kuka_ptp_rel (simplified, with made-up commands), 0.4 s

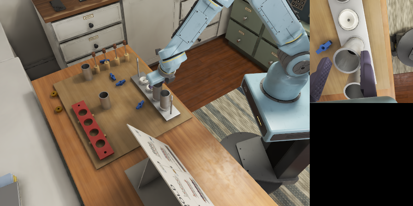R joints 6 36 11 111 -58 40 -86, 569 -37 977, 16 -31 -94, -88 -47 0, 49. Torso joints 582. Camera 640 693 1703, -4 -64 -76, -100 7 -2

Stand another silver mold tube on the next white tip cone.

PTP_REL {A1 2.13, A2 -0.74, A3 3.57, A4 -9.89, A5 3.66, A6 10.53, A7 -14.52}
GRIP(52.6)
